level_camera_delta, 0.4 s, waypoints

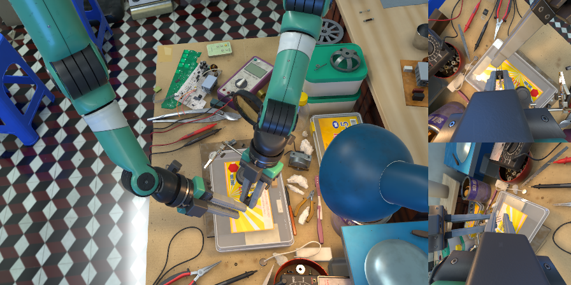R 0 822 339, 77 64 -3, -61 72 -32, 16. L 26 830 368, -23 94 -27, -77 0 64, 15. Base. Camera 962, -5 84 54, 100 6 0

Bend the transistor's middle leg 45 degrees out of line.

R504501501500500500500 L500500500500500500485 B500500500
